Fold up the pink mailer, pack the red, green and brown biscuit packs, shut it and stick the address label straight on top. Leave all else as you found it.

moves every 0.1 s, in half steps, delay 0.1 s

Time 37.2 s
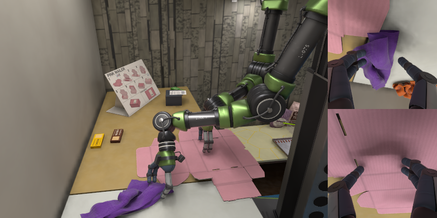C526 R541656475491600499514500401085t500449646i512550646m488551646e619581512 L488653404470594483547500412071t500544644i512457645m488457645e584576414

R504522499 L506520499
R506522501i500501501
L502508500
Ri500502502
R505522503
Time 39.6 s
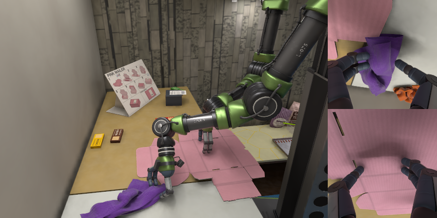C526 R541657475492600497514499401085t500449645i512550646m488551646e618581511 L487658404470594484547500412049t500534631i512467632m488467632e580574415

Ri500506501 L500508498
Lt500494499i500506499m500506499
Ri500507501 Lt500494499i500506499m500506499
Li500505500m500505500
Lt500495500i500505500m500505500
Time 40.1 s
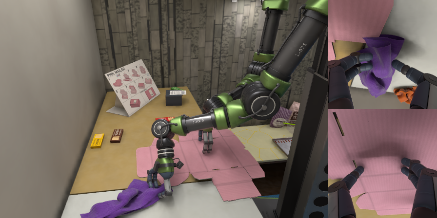C526 R541657475492600497514499401085t500449645i512550646m488551646e618581511 L486659403470594484547500412035t500526629i512474631m488474631e579574415

Lt500495500i500505500m500505500
Li500505500m500505500
Lt500495500i500505500m500505500
Ri500508501 Lt500495500i500505500m500505500
Lt500495500i500505500m500505500
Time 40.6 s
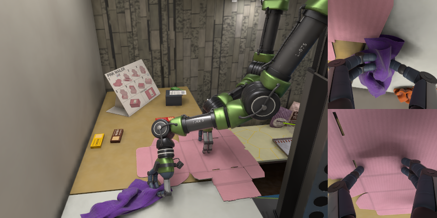C526 R541657475492600497514499401085t500449645i512550646m488551646e618581511 L486659403470594484547500412022t500520629i512481631m488481631e579574415

Lt500495500i500505500m500505500
Lt500495500i500505500m500505500
Lt500495500i500505500m500505500
Lt500495500i500505500m500505500
Lt500495500i500506500m500505500
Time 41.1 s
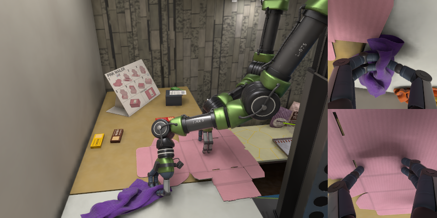C526 R541657475492600497514499401085t500449645i512550646m488551646e618581511 L486659403470594484547500412009t500513630i512487631m488487631e579574415

Lt500496499m500506499
Rt500500501i500509501 Lt500499499i500500499m500506500
Lm500506500
Lm500506500
Rt500499500 Lt500499499i500500501m500504499
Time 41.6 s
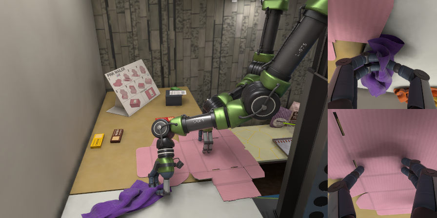C526 R541657475492600497514499401084t500449646i512550647m488551646e618581511 L487659403470594484547500412002t500512630i512490630m488494632e579574415

Lt500496498i500502500m500502498
Lt500494497i500504499m500502497
Lt500492496i500505498m500504497
hold
Lm500505497
Rt500499500i500510500
L501500496
L494500491500502500500
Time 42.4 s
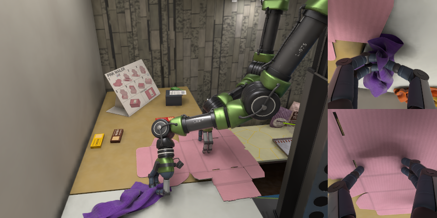C526 R541657475492600497514498401085t500449645i512550647m488551646e618581511 L486659403470594484547500412000t500510630i512491630m488495631e579574415

L483500482500506500500
L473498472500508500500
Rt500498500 L464494466500510500500
L459490463500510502500
L454488464499512504500
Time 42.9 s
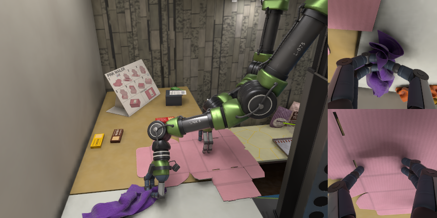C526 R541657475492600497514498401085t500449645i512550646m488551646e618581511 L481659399469594485543500410000t500509629i512492629m488495631e576572414

L455486462499512504500
Ri500510501 L452480466501512504500
Rt500498501 L455478468501510506500
L460476476501508506500
Ri500511500
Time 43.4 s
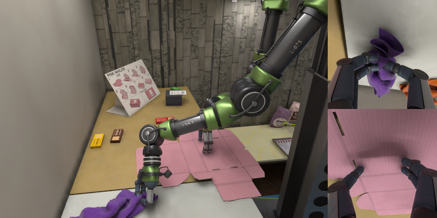C526 R541657475492600497514498401085t500449645i512550647m488551646e618581511 L473658392468594488536500407000t500509629i512492630m488495631e568569412

Ri500511500 L479476492
hold
Rt500498500
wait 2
Ri500512500 Lt500499498i500499500m500501499
Lt500510500i500489501m500488500
Lt500519500i500482501m500481500
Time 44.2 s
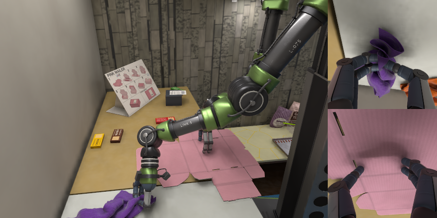C526 R541657475492600497514499401085t500449646i512550647m488551646e618581511 L472658391468594488535500406000t500509629i512492630m488495631e567567411

Lt500520501i500481501m500476500
Lt500515500i500486500m500482500
Li500492500
Rt500497499i500512499
hold
